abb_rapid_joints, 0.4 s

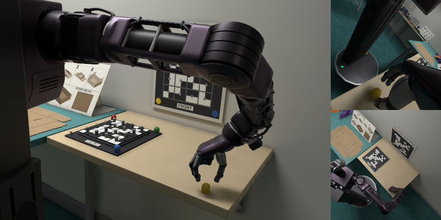R joints 84 111 -118 98 124 -73 -124, 167 -441 45, 1 0 -100, -10 100 0, 33, tips 13 16 104, 20 62 106, 5 62 105, -8 34 56, -18 32 50. Torso joints 642. Base. Camera -483 -465 404, 94 21 -28, 23 -97 6
MoveAbsJ [83.9,110.8,-117.8,98.0,124.0,-73.2,-124.3], vmax, fine, tool0;
g_MoveTo 33.1;
Set_thumb [12.7,16.5,104.4];
Set_index [20.2,62.2,105.8];
Set_middle [5.4,62.2,105.1];
Set_ring [-7.9,33.9,55.5];
Set_little [-17.6,32.4,50.1];
Set_torso [641.6];
Set_base [0.0,0.0,0.0];

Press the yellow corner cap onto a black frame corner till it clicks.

MoveAbsJ [80.7,107.2,-121.1,95.6,127.2,-67.7,-128.3], vmax, fine, tool0;
g_MoveTo 26.9;
Set_thumb [12.7,22.0,103.5];
Set_index [19.2,57.9,104.6];
Set_middle [5.4,60.0,104.1];
Set_ring [-7.9,34.0,54.5];
Set_little [-17.6,32.4,49.1];
Set_base [0.1,-0.1,0.0];
